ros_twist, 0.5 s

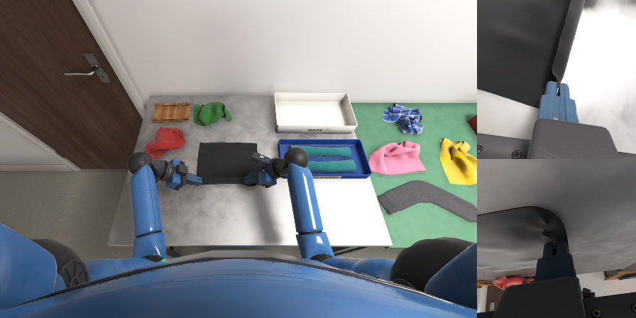R 432 -37 37, 3 64 -77, -100 2 -3, 2. L 428 156 37, 6 -67 -74, -98 -18 8, 2. Base. Head 0 60. Camera 97 0 785, 50 0 -87, 0 -100 0

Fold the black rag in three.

right_twist: {linear: {x: 0.016, y: 0.001, z: -0.003}, angular: {x: 0.01, y: 0.04, z: -0.04}}
right_gripper: {position: 0.000}
left_twist: {linear: {x: 0.016, y: 0.001, z: -0.003}, angular: {x: -0.01, y: 0.06, z: 0.07}}
left_gripper: {position: 0.001}
cmd_vel: {linear: {x: 0.000, y: 0.000}, angular: {z: 0.000}}
head: {pan: 0.00, tilt: 0.00}
